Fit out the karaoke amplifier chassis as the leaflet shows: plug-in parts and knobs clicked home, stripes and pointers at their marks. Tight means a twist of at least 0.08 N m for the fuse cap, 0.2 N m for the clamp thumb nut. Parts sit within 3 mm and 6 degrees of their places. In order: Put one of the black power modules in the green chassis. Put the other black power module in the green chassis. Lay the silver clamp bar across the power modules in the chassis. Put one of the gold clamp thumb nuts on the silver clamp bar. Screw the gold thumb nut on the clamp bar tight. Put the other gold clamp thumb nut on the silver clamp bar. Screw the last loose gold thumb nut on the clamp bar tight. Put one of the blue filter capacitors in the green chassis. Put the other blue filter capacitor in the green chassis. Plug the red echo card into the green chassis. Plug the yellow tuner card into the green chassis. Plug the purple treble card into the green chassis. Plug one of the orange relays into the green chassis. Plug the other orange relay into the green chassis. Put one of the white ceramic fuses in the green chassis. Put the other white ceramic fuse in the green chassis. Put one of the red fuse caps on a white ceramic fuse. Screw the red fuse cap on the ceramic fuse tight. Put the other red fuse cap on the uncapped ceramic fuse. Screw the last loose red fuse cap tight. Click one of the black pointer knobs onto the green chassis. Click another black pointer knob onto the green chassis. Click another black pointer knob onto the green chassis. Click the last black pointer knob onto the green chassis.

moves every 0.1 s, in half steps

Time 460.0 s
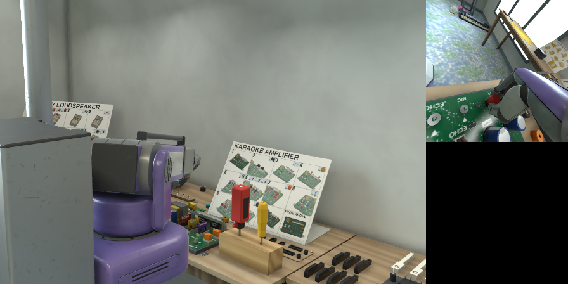C512 R456649642501600499401502511015t515531621i524561623m507562623r491531578l482532570e479593619

R500496498502620500500t502519493i498491498m499490496r500499496l502499496
R500496498504618500500t502520492i498490497m499489496r500499496l502499496
R500496498504618500500t502519493m500490496r500499496l501500496
R500496498504610500500r500499496l501499496
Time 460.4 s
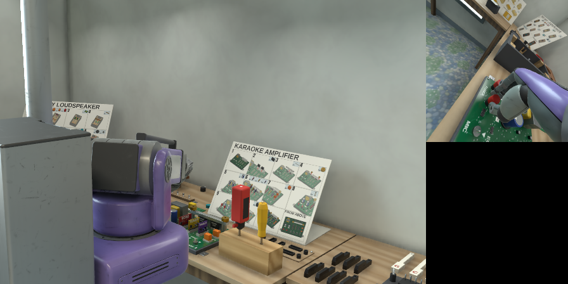C512 R456649642500600498440502580013t515532621i523560622m506560623r491530573l484531564e472592598

R500496498502604498500r500499496l501499496
R500498498502598498500r500499496l501500496
R500498498502596498500
R498498498502596498500r500499496
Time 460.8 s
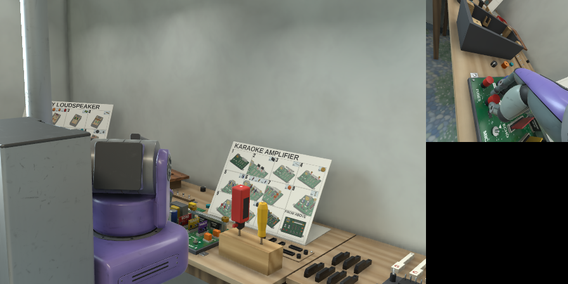C512 R456649642499600498505502600013t515533621i524560622m506561623r492529569l484530559e459592590

R500498498500604498500r500500496l500500498
R500496500500610498500
R500496500500616496500m499488495r500500496
R500496500500616496500
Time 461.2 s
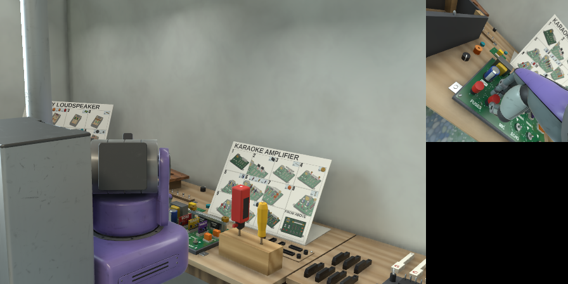C512 R456649642498600499571502570013t515533621i524560622m506561623r492529566l484531556e443592596

R500496500500618498500
R500496498500620498500
R500496498498620498500
R500496498498614498500
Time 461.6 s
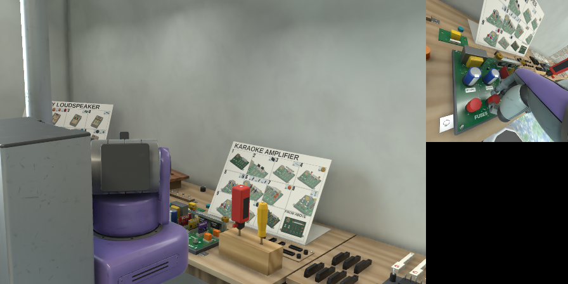C512 R456649642499600501600501496012t515533621i524560622m506560623r492528565l484530556e434593614

R500496498498596500500
R500496498498572500500
R500496500498542500500
hold
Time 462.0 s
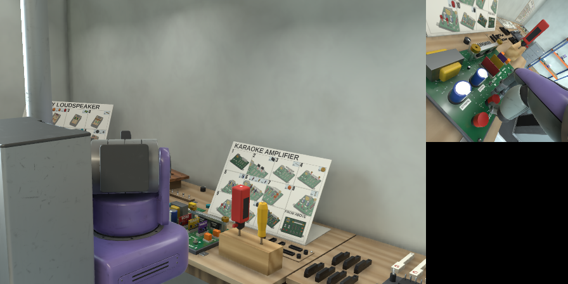C512 R456649642500600501585501448012t515533621i524560622m506560623r492528565l484530556e435593629

R500496498t500515494i499492498m500491496r500501497
Rt500512496i499493498m500493497
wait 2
Rt500509497i499495499m500494498r500500499
R500496498500498500500t500503499i500498500m500498499
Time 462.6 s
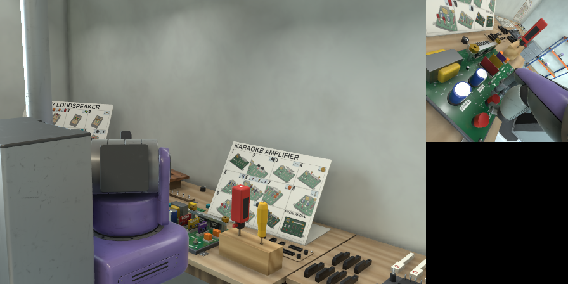C512 R456649642500600500584500445013t515533622i524560622m506561623r492529564l483531556e435593629

R500496498500496500500t500499500i500501500m500501500r500500501l501500500
R500498498500488500500r499500500l501500500
R500498498500468500500i500501500m500501500r500500499l500500499
R502498498500444500500t500499500i500501500r500500499l499500500
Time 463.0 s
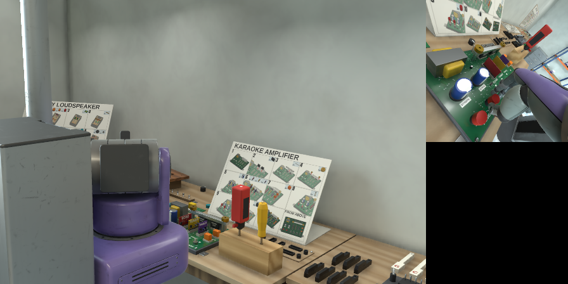C512 R456649642500600500591500459017t515531622i524562623m506563623r492529564l483530555e434593627

R502498498502416500500t500497500i500503500m500503500
R500498498502394500500t500495500i500506500m500507500r500500503l500501504
R500498498502384500500l501499507
R500498498500380500500t500498500i499503500m500503500r499501509l500500507
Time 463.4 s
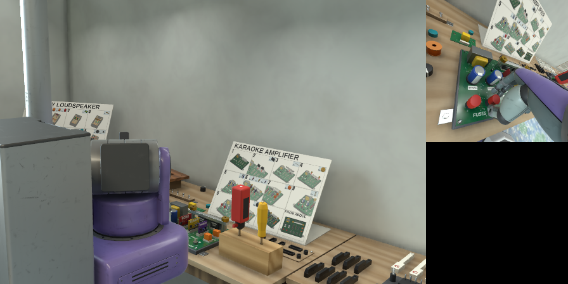C512 R456649642499600499598501519026t515527622i524567623m506568623r492529567l483531559e435593609

R500498498502380500500l499501509
R500498496502382502500m501499500l499502507
R502498496502386502500r500501503l500501505
R502498496502392502500r500501503l500501504
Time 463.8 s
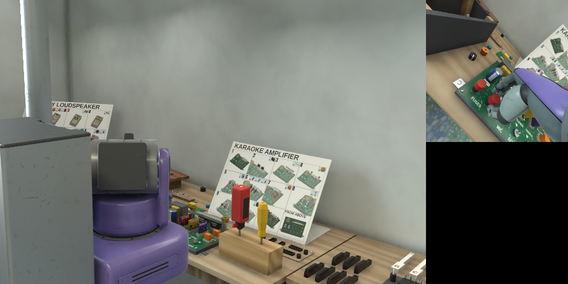C512 R456649642500600498545502589027t515526622i523568623m507568623r492530575l482531567e447592593

R502498498502398502500r500501503
R502498498502402502500
R504498500502404502500l500501502
R502496500502398504500i500501500
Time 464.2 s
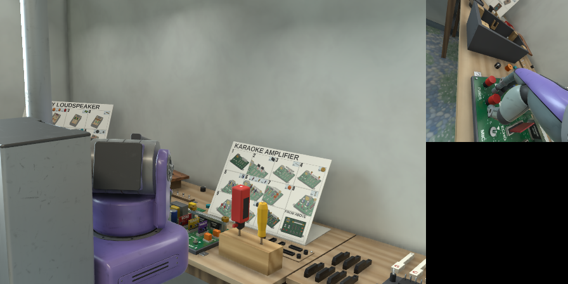C512 R456649641502600498478502598027t515526622i523568623m507568623r491531578l482532570e462592591

R502496500502394504500
R502496500502388504500
R502498500500386504500
R500498500500402504500
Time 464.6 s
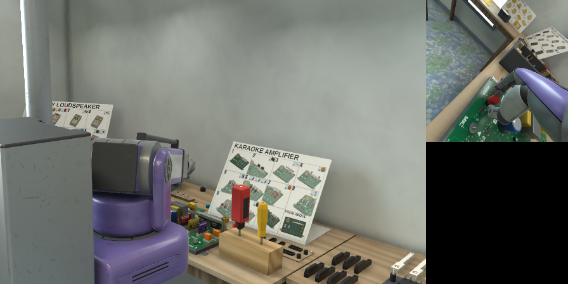C512 R456649642502600500416502555027t515526622i523569623m507568623r491531578l482533570e475592603

R500498500498428504500
R502496498498460502500
hold
hold
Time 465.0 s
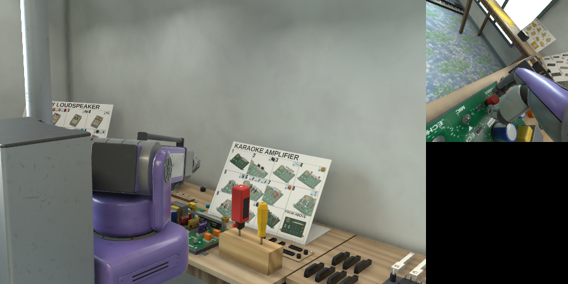C512 R456649642501600500405501533027t515526622i523569623m507568623r491531578l482533570e479593612

hold
R500500498t500501500i500499500m500497500
Rt500505500i500495500m500494500
Rm500494500
R500498498500502500500t500504500i500495500m500494500
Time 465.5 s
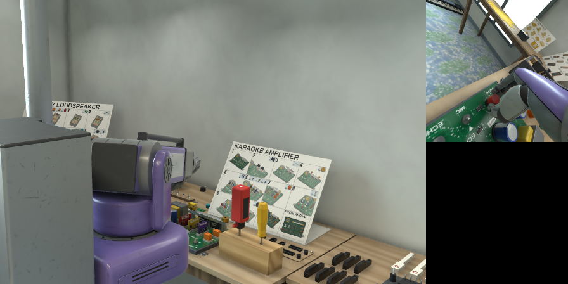C512 R456649642501600500406501533020t515530622i523565623m507563623r491531578l482533570e479593612

Rt500504500i500495499m500494499
R500498498500502500500t500499500i500495499m500499499
R500498498500506500500
R502498498500514500500t500505499i500501501m499496499
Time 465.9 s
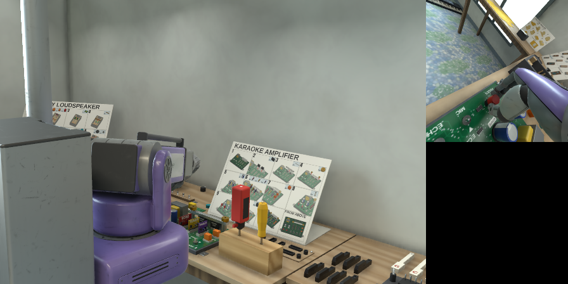C512 R456649642501600499406501534017t515530622i524561622m507562623r491531578l482533570e479593611

R502498498500536500500t501513496i499498499m499492497r500499497l501499498
R502498498500560500500t501513496i499497499m499491497r500499496l502499496
R500498498502588500500t502513496i499494499m500491497r500499496
R500498498502604500500t502515495i499493498m500491496r500499496l502500496
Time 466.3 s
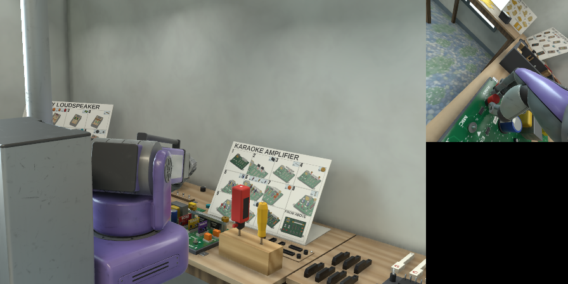C512 R456649642501600499421501561014t515532622i523562622m506561623r492530576l482532567e475593602

R498498498502608500500t502516494i499492498m500490496r500499496l501499496
R498498498502604500500t502519493i498491498m499489495r500499496l501499496
R498498498500600498500t502519492r500499496l501499496
R498498498500596498500m499488495r500499496l501500496
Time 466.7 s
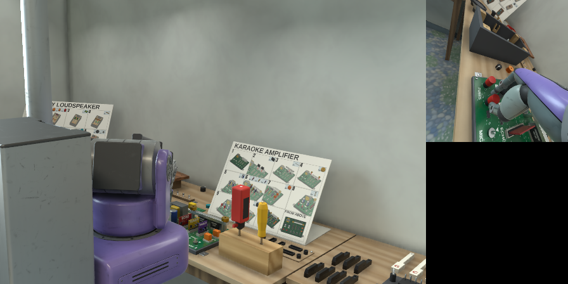C512 R456649642499600498490502599013t515533621i523561623m506560623r492529571l483530562e462592591

R498498498500596498500i499491497r500499496
R500498498502600498500r500499496l500500498
R500496500502608496500
R500496500500616496500t504518493r500500496l500501498
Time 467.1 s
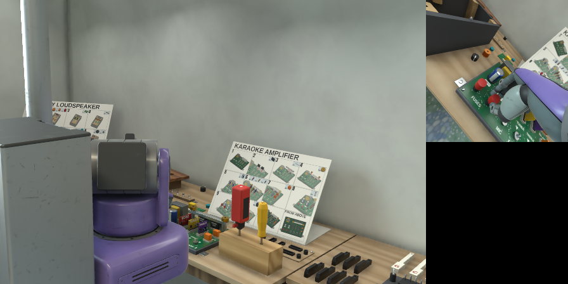C512 R456649642498600499548502588012t513533621i524560622m506561623r492528567l483530558e447592593

R502496500500618498500
R502496498500618498500t508518493m500487494
R502496498498618498500
R500496498498620500500t511519493i498493498r500501498
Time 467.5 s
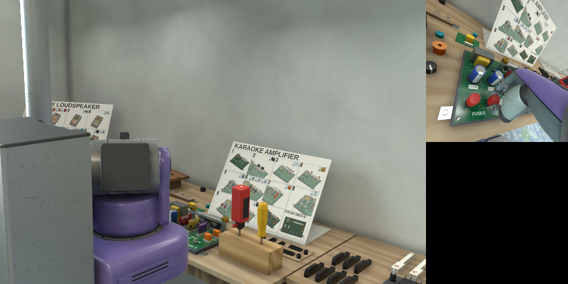C512 R456649642499600501599501516011t508534621i524559622m507560623r492528565l483531556e435593609

R500496500498616500500t513518493
R500496500496598500500t517518493i497493498
R498496502496572500500
R498496504498540500500t519518493i498491497m498488494
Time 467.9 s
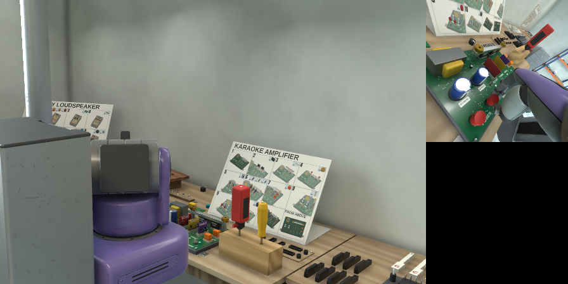C512 R456649641500600501587501451008t506536620i523560622m507559623r492529564l483531556e435594627

R500494504498516500500
Ri498489497
R502498500500498500500
Ri497488496m500492496
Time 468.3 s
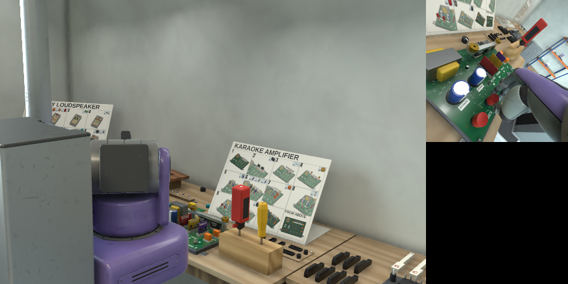C512 R456649641500600500584500446007t507537620i524560622m505556621r492529564l483531556e435594628

R502498500
hold
Ri497489497m500493497
Rt511509497i498494498m500496498
R500494502t501501500i500499500m500499500r500500499
R500494504498502502500t500499500i500501500m500501500r500500501
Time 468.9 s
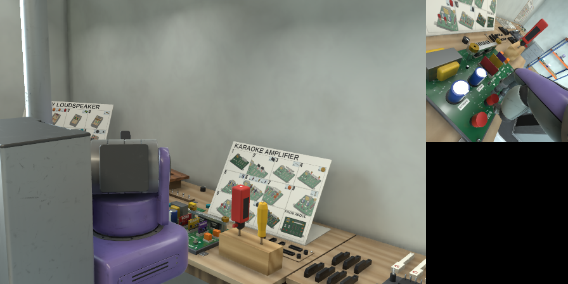C512 R456649641500600501585500447008t506536620i524561622m506557622r492529564l483531556e435594628

Rr499500500
R502494502t501499500m500500499r500500499
R502492500t502499500i500501500m500500499r500500499
R502480500500496500500t502495500i500504500m500504499r501500500l500500501
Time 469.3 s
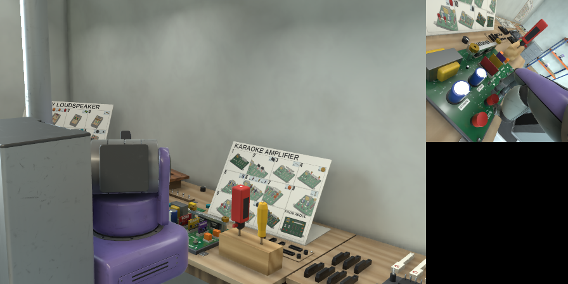C512 R456649641500600500584500446012t505534620i525563623m506559622r492529565l483531556e435593629

R502456500500492500500t507489501i500510500m500510500r500500503l499500502
R510432498500482500500t509489501i499509500m500511500r499502509l500499508
R528414495500468500500t506494501i499505500m500508501l500500507
R552412494500458500500t503499501m500502501r499502509l500501509
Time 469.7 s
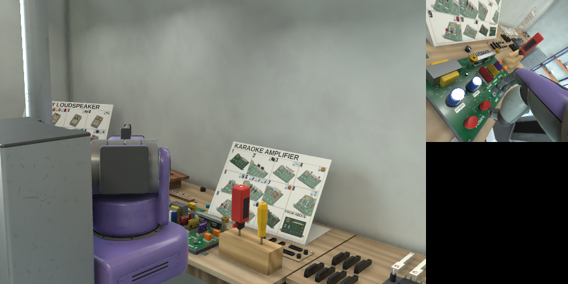C512 R458637641499600500590500457033t514524621i524572623m506571622r492530572l483531562e436583625

R578426493500454500500i500499501r500500504l500501506
R594450491500454500500t501501500i500498500r500501503l500501506
R600472490502456500500i500498500r500501502
R582486493502464498500
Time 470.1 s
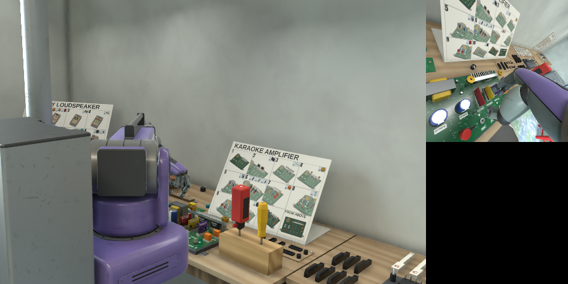C512 R475626640498600499599501487031t515525622i524570623m506570623r492531578l483532569e450573615

R546494496
R514498499500494498500
hold
hold
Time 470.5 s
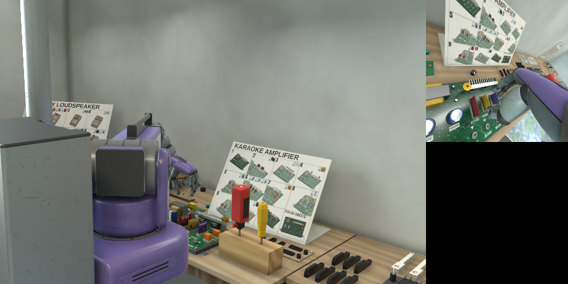C512 R481625640500600499600500496030t515525622i524570623m506570623r492532579l482532570e454573612

hold
hold
B500501500
B500505500
B501511500
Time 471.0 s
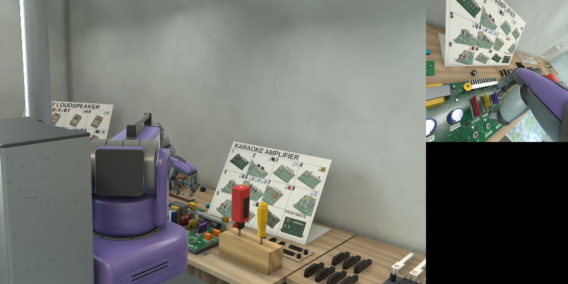C512 R480625640500600500600500496030t515525622i524570623m506570623r492532579l482532570e454573612

B502517500
B502524500
B502530500
R500498498 B503536499
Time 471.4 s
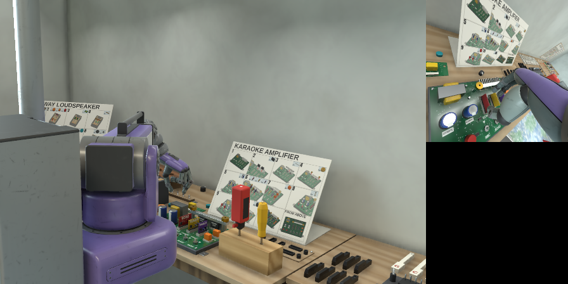C512 R473625649500600500600500496030t515525622i524570623m506570623r492532579l482532570e447573620

B504540499
B504546500
B504552500
B505556499
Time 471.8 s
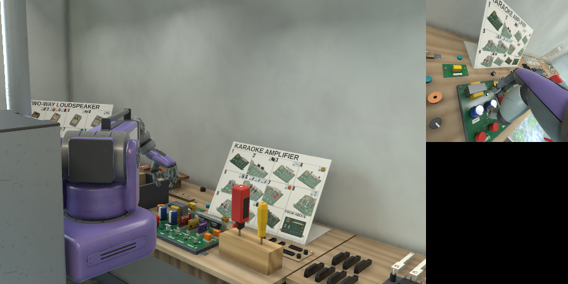C512 R460625664500600500600500496030t515525622i524570623m506570623r492532579l482532570e435573634

B506560499
B506564500
B506567500
B506570499
